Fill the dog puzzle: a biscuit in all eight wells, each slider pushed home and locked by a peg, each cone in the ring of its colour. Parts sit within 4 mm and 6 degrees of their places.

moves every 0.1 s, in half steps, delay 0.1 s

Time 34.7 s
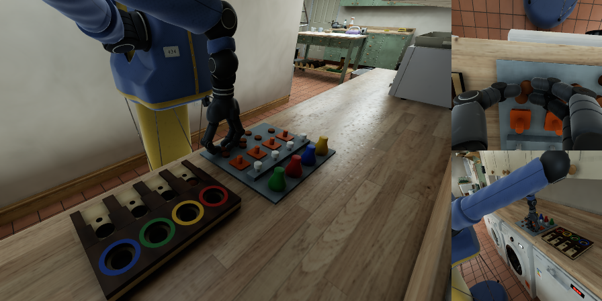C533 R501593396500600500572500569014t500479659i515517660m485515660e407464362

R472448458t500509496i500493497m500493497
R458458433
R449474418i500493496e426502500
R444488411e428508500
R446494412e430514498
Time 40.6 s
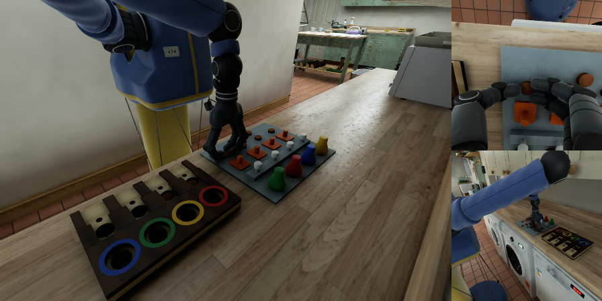C533 R503594391500600500572500569015t500479659i515516660m485517660e407464362

R496468496t500505496i500496497m500496497
R482454479t500508495i500495496m500495496e464478507
R464450459e442478507
R446458436t500509496i500493497m500493497e422490503
R435476423e415506497
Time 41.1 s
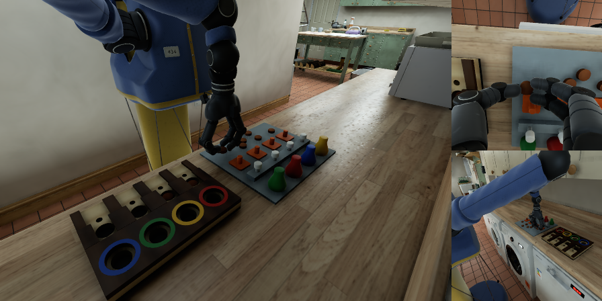C533 R500586386500600500572500569015t500479659i515515660m485516660e400460364

R431490418e417514497
R430494416e422518499
R433496418e426520500
R433496418e432518502
R432498416e434518504
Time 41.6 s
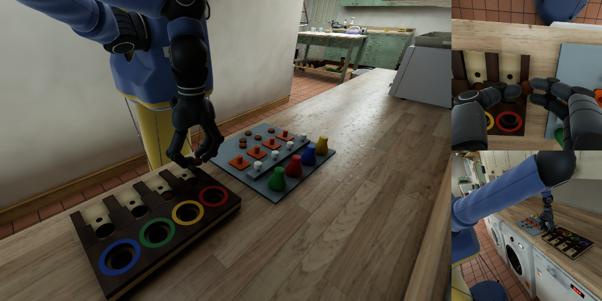C533 R482583364501600501572499569014t500479659i515515661m485516660e378463364

R433498418e440520503
R433498418e444520505
R435498419e450518504
R439502427e458518504
R449504440e470516503
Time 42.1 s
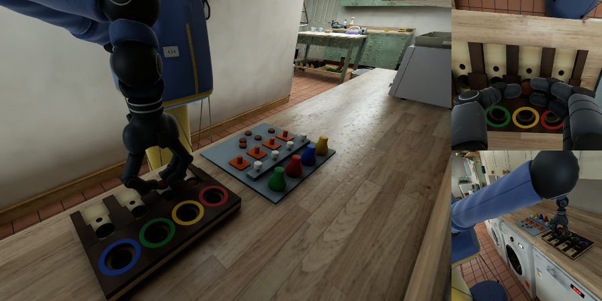C533 R464584341501600501572499569014t500479659i515515661m485516660e362467365

R464510457e482516500
R475512470e490516497
R489514487e498512496
R498510498
R500504504
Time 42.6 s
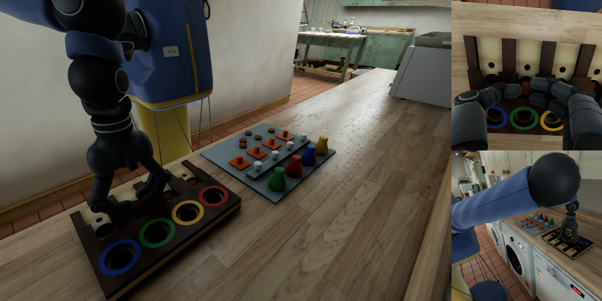C533 R455587330500600500572500569014t500479659i515515661m485516660e356470365

R500498504i500492496
hold
hold
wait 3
R500498502t500504498i500496498m500497499
R500500502t500499500i500499500m500500501
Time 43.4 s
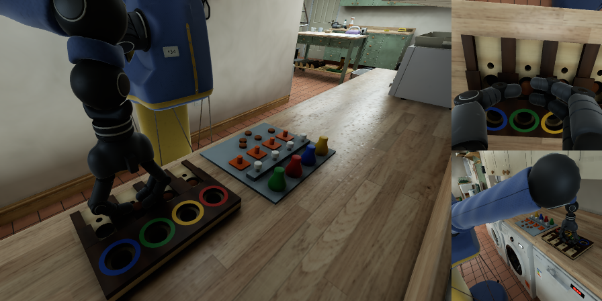C533 R455588330500600500572500569013t500479659i515515661m485515660e356471365

Rt500498500i500502500m500502500
R500496502t500497500i500503500m500503500
R502486504t500495500i500507500m500507500
R505478508t500491500i500512500m500512500
R520474524t500494500
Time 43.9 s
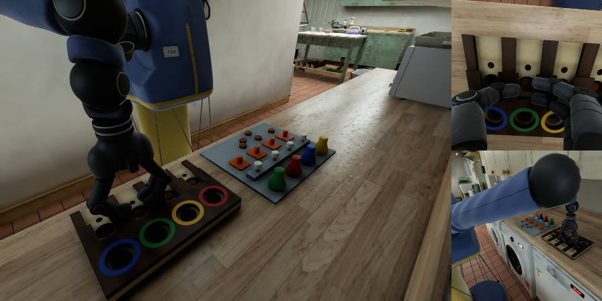C533 R455587330500600500573500569022t500475659i515520661m485519660e356470365

R538478545
R558484567e542484494
R569490580i500501499e552482493
R576492586i500500499e560482493
R574496584e561490491
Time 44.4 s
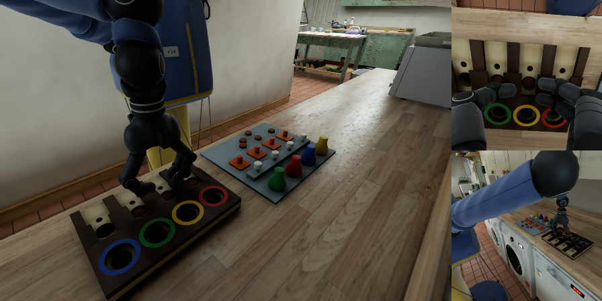C533 R468583344500600499572501569035t500470659i515528660m485528660e364466365

R574496584e564490492
R574498586e566492492
R574498586e572492494
R574496584e576494495
R576496586e580492499
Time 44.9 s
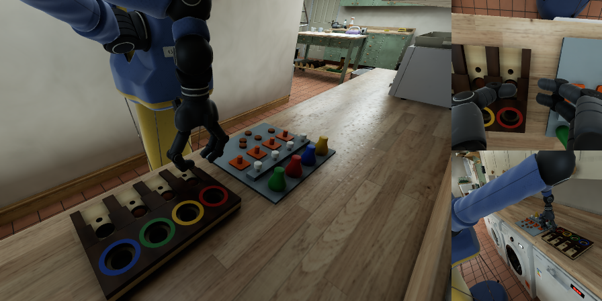C533 R488583366500600499573501569035t500470659i515528660m485528660e383462363

R576498586e580494501
R574496584e583494505
R574496586e585496507
R574498586e587496510
R576498586e589498512
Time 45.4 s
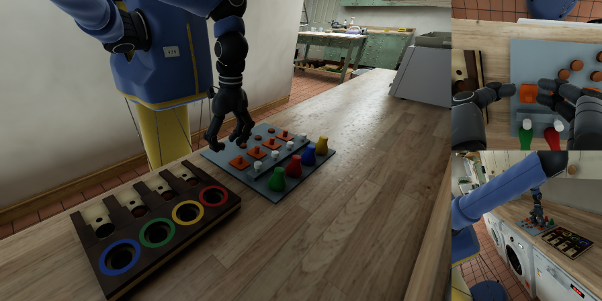C533 R508583388500600500573501569035t500470659i515528660m485528660e406458365

R576498584e590500514
R576496586e590500518
R574498586e590502522
R574496586e591504526
R576498586e593504530
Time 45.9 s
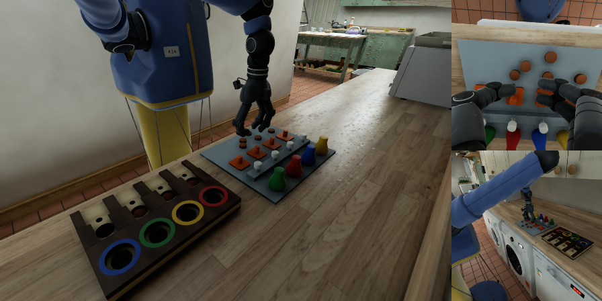C533 R527583410500600500573500569035t500470659i515528660m485528660e431456370

R576502584e591508532
R569510578e587512533
R560516569
R543524550
R525530530
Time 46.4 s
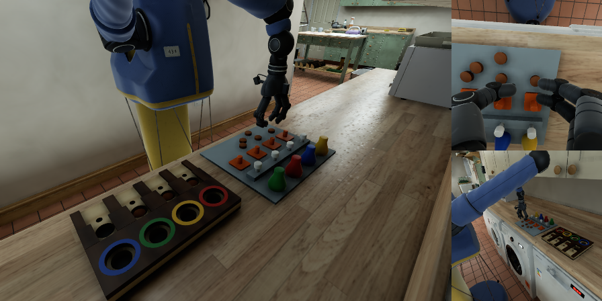C533 R545586430500600500572500569035t500470659i515528660m485528660e455457379

R511526515
R503516506
R500506502
hold
R500498504498500500500
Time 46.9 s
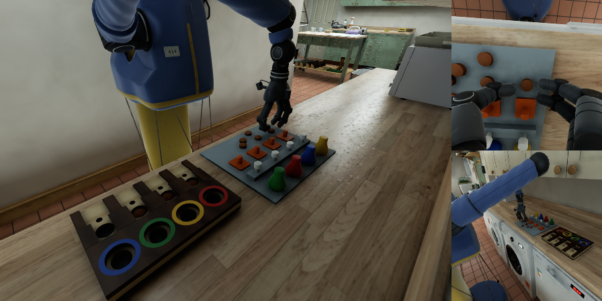C533 R547591432500600501572500569035t500470659i515528660m485528660e461462380

hold
hold
hold
R498506502t500505500i500495500m500495500
R498514502
R498516502t500505500i500495500m500495500
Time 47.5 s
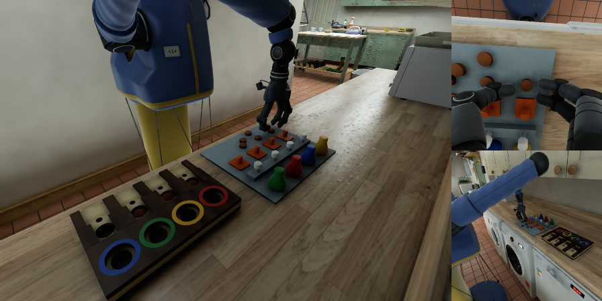C533 R547592432500600500572500569034t500471659i515527660m485528660e461462380

R500510502t500503500i500495500m500495500
Rt500502500i500495500m500495500
Rt500502500i500495500m500495500
Rt500503500i500495500m500495500
Rt500504500i500495500m500495500
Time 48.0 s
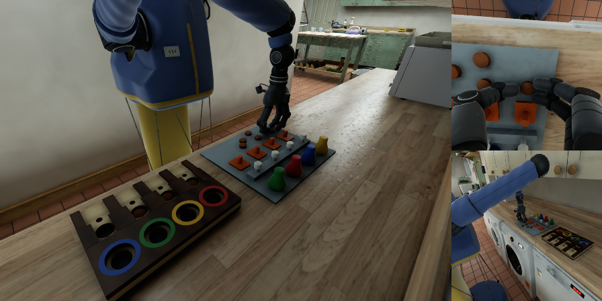C533 R547595432500600500572500569020t500477659i515519660m485520660e462464380

Rt500504500i500495500m500495500
R500496502t500500499i500499500m500499499
R498482502t500503497i500498498m500497498
R494466497t500505496i500496497m500495497e482480500
R476452478t500508496i500494497m500494497e457470492
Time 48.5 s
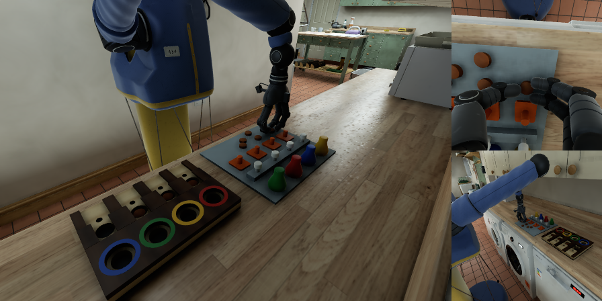C533 R547593432500600500572500569015t500479659i515516660m485516660e461463380

R456448458e432470480
R438460435t500508496i500493497m500493497e413480467
R429478424e406492462
R425490418e402500460
R423496418e403504464
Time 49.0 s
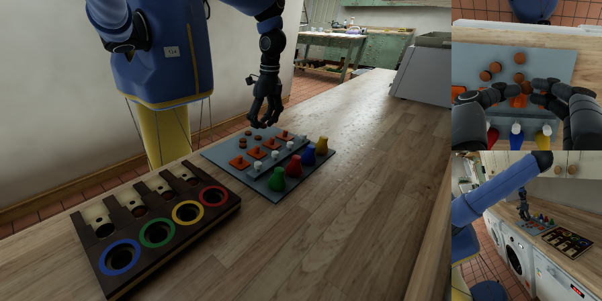C533 R535584419501600500572500569015t500479659i515516660m485516660e443456374

R423498418e401506467
R423498418500500502500e401508471
R423496418e402508477
R423498418e402512479
R423498420e404512482
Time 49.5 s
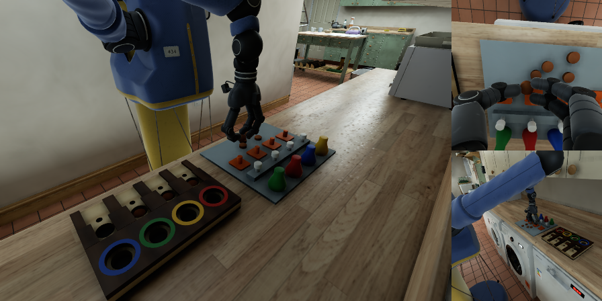C533 R514583396500600501572499569014t500479659i515516660m485516660e416457366

R423498418e404512486
R423496418e407514490
R425496418e411514494
R423498418e411516496
R423498420e418516499
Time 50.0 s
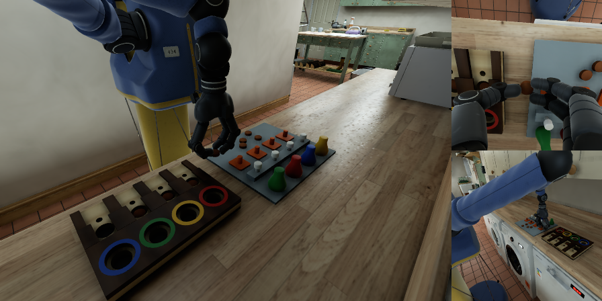C533 R494583374500600501572499569014t500479659i515516660m485516660e391461363

R423496418e418518501
R425498420e424520503
R423498418500502500500e426520504
R422498416e432520506
R423496418e438520507
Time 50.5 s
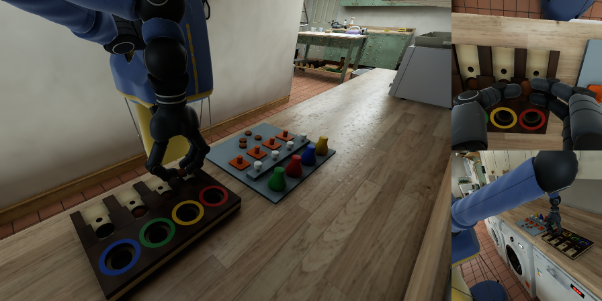C533 R473583351500600501573499569014t500479659i515516660m485516660e369465364

R423496418e444522507
R423496418e448522507
R425498420e456520506
R433502428e466516505
R440504435e472516504
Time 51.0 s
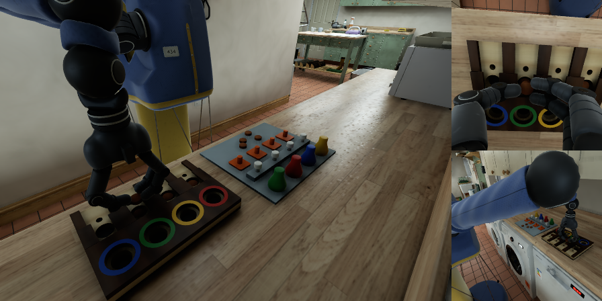C533 R453584329501600501573499569014t500479659i515516660m485516661e353470366

R456508454e484514501
R469512469
R487512485
R496512496
R500506504
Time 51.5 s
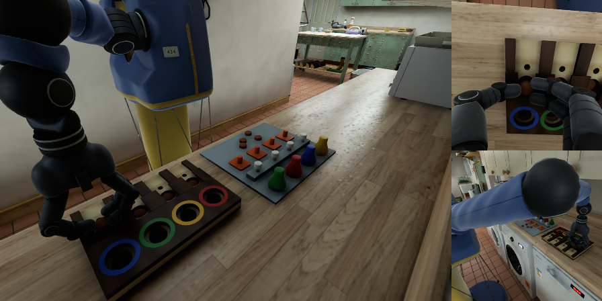C533 R442587317500600501573499568014t500479659i515516660m485516661e349473367

hold
hold
hold
hold
Rt500508497m500492496
hold
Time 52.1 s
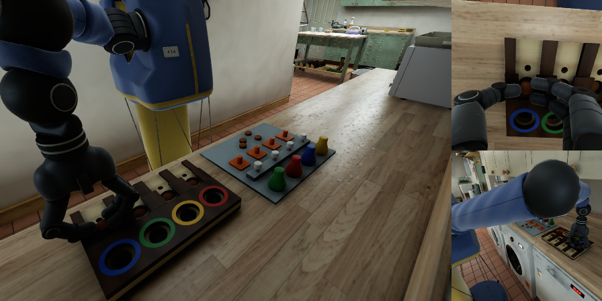C533 R442588317500600500573500568014t500479659i515516660m485516661e349473367

hold
R500498502t500504498i500497498m500496498
Rt500500499i500501500m500501500
R500498502t500498499i500502500m500502500
Rt500497499i500503500m500503500
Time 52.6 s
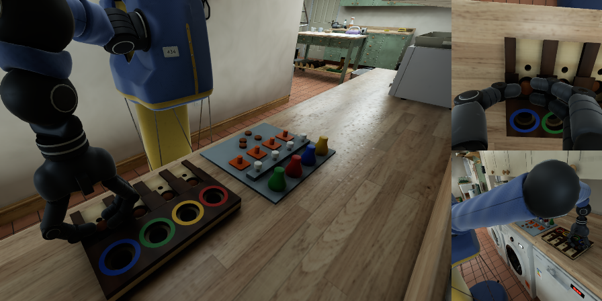C533 R442588317500600500573500568014t500479660i515515660m485516660e349473367

R500488504t500495500i500506500m500507500
R503478508t500492500i500511500m500511500
R518474525t500494500
R538478545500498500500
R558484565498498500500t500499500e528484496
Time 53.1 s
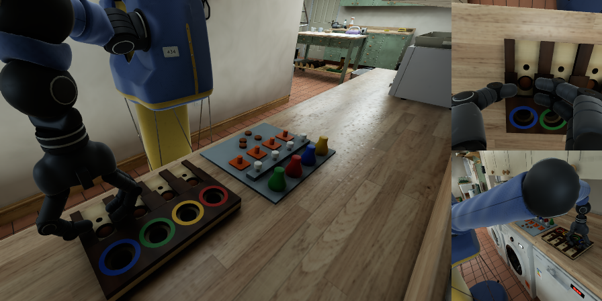C533 R443585319500600500573500568032t500471659i515525660m485526660e349472367

R569490576e536484493
R574492584500498498500e541484492
R574496586
R572496584500498498500
R574496586500498498500e551490489
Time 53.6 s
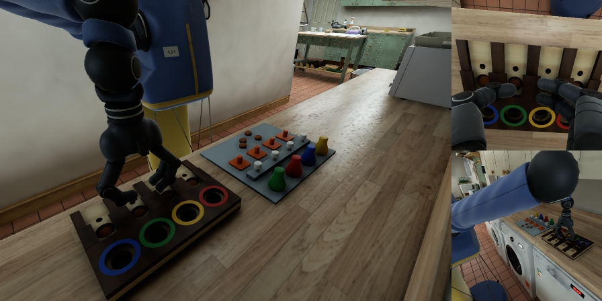C533 R461583338500600499572501570035t500470659i515528660m485528661e359467366

R576496588500496498500e559486491
R574496584e564486492
R574498584500498498500e564490492
R574496584500498496500e566490494
R572498584e568490496
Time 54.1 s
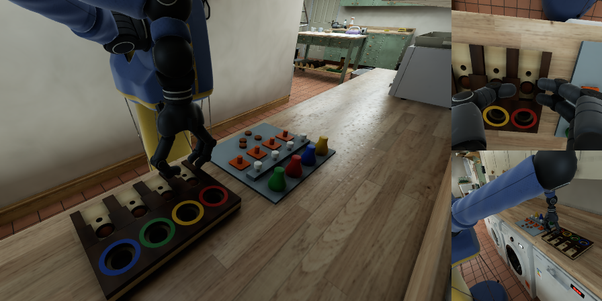C533 R480583360501600498570501571035t500470659i515528660m485528661e375463364

R574496584500496498500
R574496586500496498500
R576496586e580492501
R574498584500498498500e583490505
R574496584498498498500e587490508
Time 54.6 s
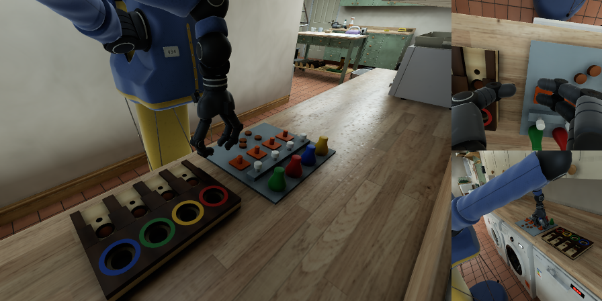C533 R499583381503600497569500573035t500470659i515528660m485528661e397459364

R572498584498498498500e585494511
R572498584500498498500e588496514
R574500584500496498500e590498516
R573500582e590500518
R569508578500498498500e586506519
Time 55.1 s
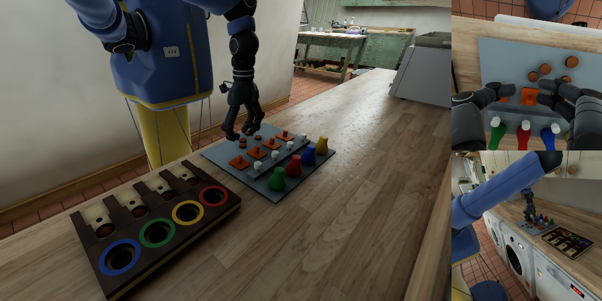C533 R519583403504600495567501574035t500470659i515528660m485528661e422455369

R558516567e574512516
R540526549e557520509
R525530530e536524501
R511526515e520522496
R503514506500500498500
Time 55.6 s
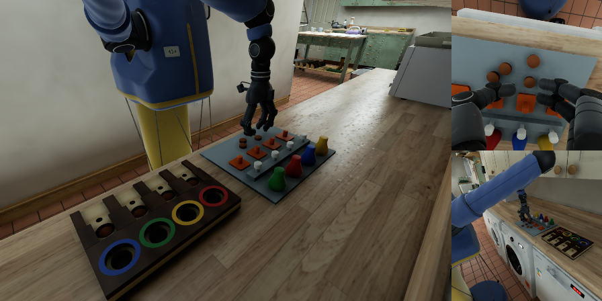C533 R532589418504600495567501575035t500470659i515528660m485528661e442458373

R500506502
hold
hold
hold
hold
R500506504t500507500i500495500m500494500
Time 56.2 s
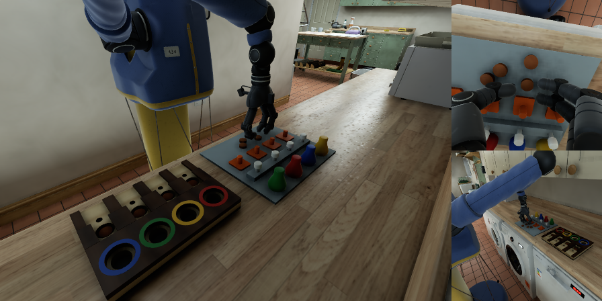C533 R533591418505600495567500575035t500470659i515528660m485528661e443459373

R500514504
R500514502i500495500
R500508502t500503500i500495500m500494500
Ri500495500m500494500
R500500504t500502500i500495500m500494500
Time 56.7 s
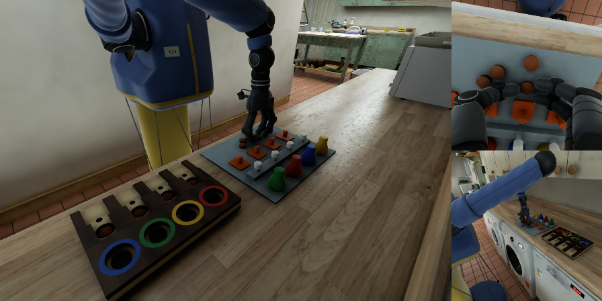C533 R532595418505600496567500575022t500477659i515521660m485521661e444461372

Rt500503500i500495500m500494500
Rt500504500i500495500m500494500
Rt500499499i500499500m500498499
R500496502t500502498i500498499m500497498
R500484500t500505496i500496497m500495496
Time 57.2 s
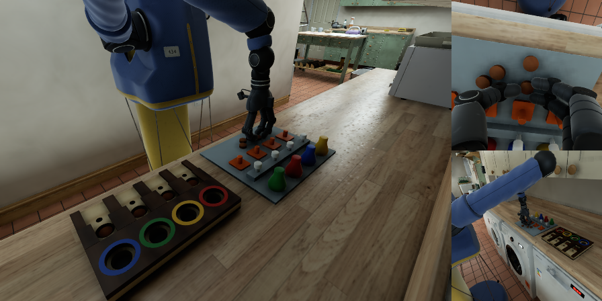C533 R533595418505600495567500575015t500478659i515517661m485515661e444461372

R498468496t500508496i500494496m500495496
R488452479i500494497m500495497
R476448456t500509496i500493497m500494497e441474491
R466458431500502500500e424480485
R458474413e420494479
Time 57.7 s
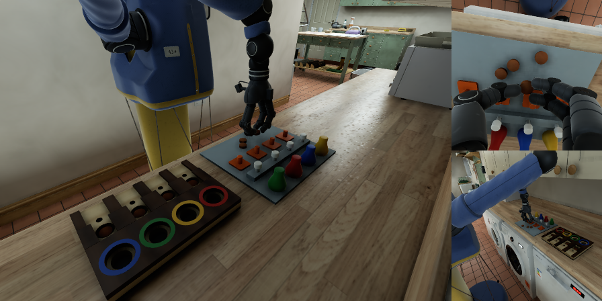C533 R529585411505600495567500575014t500479658i515517660m485515660e436457372

R453488404500504500500t500508496e418506475
R453494404e420510477
R453496404500504500500e426514480
R454496406498504502500e432514484
R456496406498504502500e436514485
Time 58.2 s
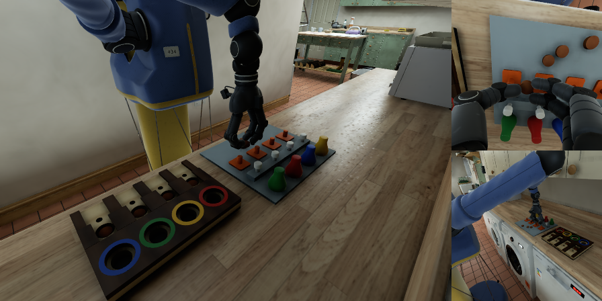C533 R517583385506600496569499572014t500479659i515517660m485515660e415457366

R456498408498504500500e439514487
R455498404498504500500e441514489
R454498406498504500500e447514491
R454498406e449516492
R456498408498502500500e455514494
